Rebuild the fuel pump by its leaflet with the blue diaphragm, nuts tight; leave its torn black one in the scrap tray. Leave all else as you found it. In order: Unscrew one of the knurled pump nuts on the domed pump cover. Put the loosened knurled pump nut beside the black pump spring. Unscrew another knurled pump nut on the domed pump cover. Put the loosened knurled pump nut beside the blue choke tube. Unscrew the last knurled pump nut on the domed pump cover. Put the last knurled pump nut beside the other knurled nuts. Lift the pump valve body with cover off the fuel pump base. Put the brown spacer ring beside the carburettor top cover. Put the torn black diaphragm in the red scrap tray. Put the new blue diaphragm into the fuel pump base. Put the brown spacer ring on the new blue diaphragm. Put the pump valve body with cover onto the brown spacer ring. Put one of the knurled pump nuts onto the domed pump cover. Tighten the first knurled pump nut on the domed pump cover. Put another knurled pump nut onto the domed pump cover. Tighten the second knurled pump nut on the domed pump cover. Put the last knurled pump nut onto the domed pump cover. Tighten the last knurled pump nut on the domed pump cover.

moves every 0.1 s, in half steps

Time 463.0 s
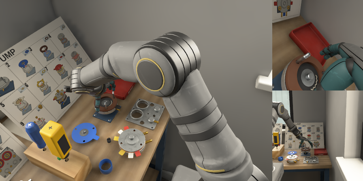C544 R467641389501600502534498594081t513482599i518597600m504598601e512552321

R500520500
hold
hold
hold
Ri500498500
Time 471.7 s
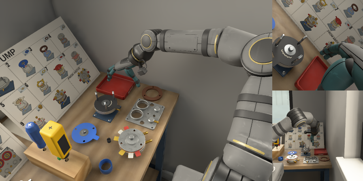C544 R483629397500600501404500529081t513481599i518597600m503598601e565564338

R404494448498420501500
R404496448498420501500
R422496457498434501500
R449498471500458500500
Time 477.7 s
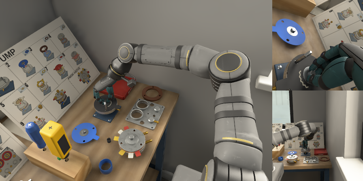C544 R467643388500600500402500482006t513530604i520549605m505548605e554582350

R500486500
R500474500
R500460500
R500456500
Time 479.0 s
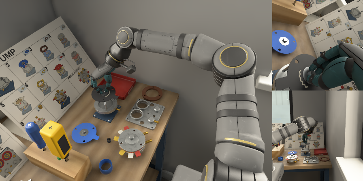C544 R468629388500600500402500482006t513530605i520549605m505548605e554575348

R503498525499530498500
R506498550499558498500
R512498572499582498500e499460480
R513498578500588500500
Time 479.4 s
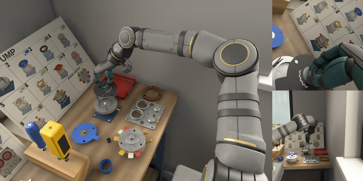C544 R469629396501600499401501512006t513530605i520549605m505548605e554572346

R514500584501584502500
R513502587503576501500
R514510595502560499500
R516516599502544499500
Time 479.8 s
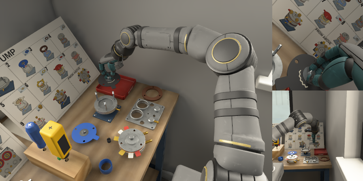C544 R471629410500600499413500550006t513530605i520549605m505548605e550567344

R515530597502526499500
R514546589
R511566570
R508580549
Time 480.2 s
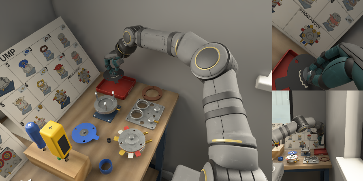C544 R473637423500600499418500557006t513530605i520549605m505548605e544576349

R505588529
R502588513t499507498m500497499
R500576504
R500562500
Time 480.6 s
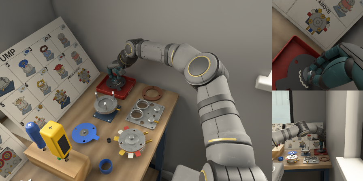C544 R474650426500600500418500557006t512530605i520549605m506549606e541584352

R500538500
hold
hold
R499502498
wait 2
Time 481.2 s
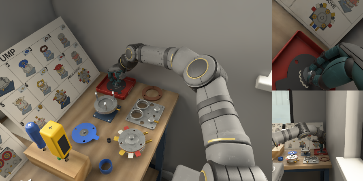C544 R474654426500600500418500557007t513530605i520550606m506549606e541586353

Rt500504499i500498499m500498499
Rt501500500i500500501m500499500
Rt500499500i500501500m500501500
Rt500498500i500502500m500502500
Rt500498500i500503500m500503500
Rt500497500i500504500m500503500
Rt500493500i500506500m500506500
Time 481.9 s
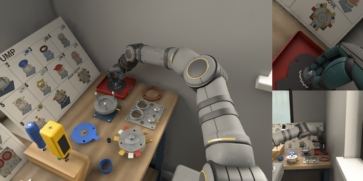C544 R474654426500600500418500557012t512527605i520552605m505552605e541586353

Rt500495500i500507500m500506500
Rt500497500i500506500m500506500
Ri500505500
R499484498i500499500e506496499
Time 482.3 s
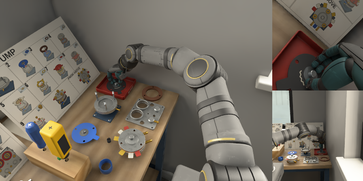C544 R474654426500600500418500557022t512523605i520559605m505557605e541586353

R498452496i500497500e509480496
R494422487m500499500
R491400476m500498500
R484396457500498500500
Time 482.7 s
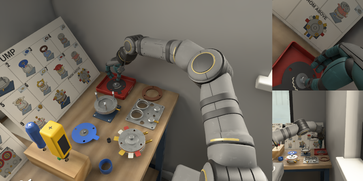C544 R473642424500600500418500557021t512523605i520556605m505557605e543581351

R477398438498494501500m500498500
R470412419498484501500
R462430403500472500500
R458452389500456500500
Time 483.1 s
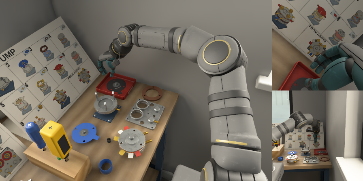C544 R468629411500600501413500549020t512523605i520556605m505555605e546569346

R453472378500444500500e526486490
R452486372498434501500
R451494368498430501500
R451502370498430501500
